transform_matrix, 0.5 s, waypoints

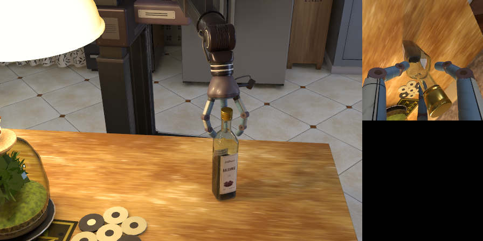R 380 -842 227, 13 -33 -94, 13 -93 34, 60, tips 0 -40 147, 32 18 147, -33 18 147. Camera 473 -1832 867, -18 83 -52, 98 20 -2
matrix: 0.984 0.126 0.128 0.380 0.162 -0.930 -0.330 -0.842 0.077 0.345 -0.935 0.227; gripper: 0.060; thumb: 0.000 -0.040 0.147; index: 0.032 0.018 0.147; middle: -0.033 0.018 0.147

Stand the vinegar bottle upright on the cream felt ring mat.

matrix: 0.934 0.298 0.197 0.378 0.357 -0.781 -0.513 -0.839 0.001 0.549 -0.836 0.252; gripper: 0.058; thumb: 0.000 -0.037 0.147; middle: -0.032 0.019 0.147
